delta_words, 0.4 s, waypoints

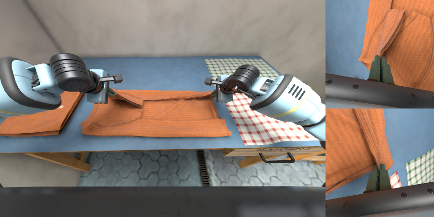R 268 403 411, 0 85 52, 3 -52 85, 3. L -223 336 347, 2 85 53, -2 53 -85, 3. Base. Head 0 52. Camera 1254, 0 78 62, 100 0 0

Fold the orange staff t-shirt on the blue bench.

R down 11 near 14 tipaway 6 close 3 L left 1 down 35 near 36 tipaway 6 open 2 B500500500 E499499
